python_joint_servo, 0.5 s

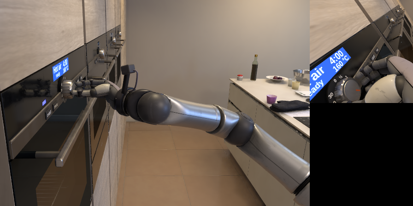R joints -55 135 -101 80 27 74 -21, 664 -297 1430, 100 0 -1, 0 -100 3, 42, tips 13 11 105, 18 65 106, 2 65 106, -11 58 102. Torso joints 819. Camera 520 374 1604, -6 -95 -29, -100 5 2
arm.servo_j([-0.956, 2.348, -1.756, 1.399, 0.465, 1.284, -0.366])
arm.gripper.move(0.042)
arm.move_thumb(0.013, 0.011, 0.105)
arm.move_index(0.018, 0.065, 0.106)
arm.move_middle(0.002, 0.065, 0.106)
arm.move_ring(-0.011, 0.058, 0.102)
torso.move(0.819)

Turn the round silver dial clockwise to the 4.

arm.servo_j([-0.799, 2.147, -1.774, 1.718, 0.620, 1.412, -0.724])
arm.gripper.move(0.071)
arm.move_thumb(0.013, -0.003, 0.105)
arm.move_index(0.018, 0.081, 0.106)
arm.move_middle(0.003, 0.081, 0.106)
arm.move_ring(-0.011, 0.081, 0.102)
